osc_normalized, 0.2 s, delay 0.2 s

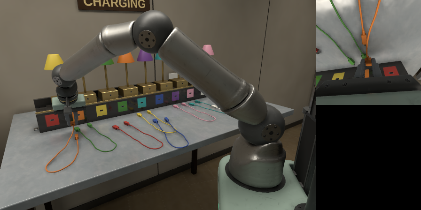R 713 -79 55, 26 -33 -91, 78 63 0, 17. Base. Camera 177 584 377, 24 -92 -32, -97 -25 -3

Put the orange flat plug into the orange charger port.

[0.020, -0.095, -0.005, 0.000, 0.000, 0.025, 1.00, 0.000, 0.000, 0.000]
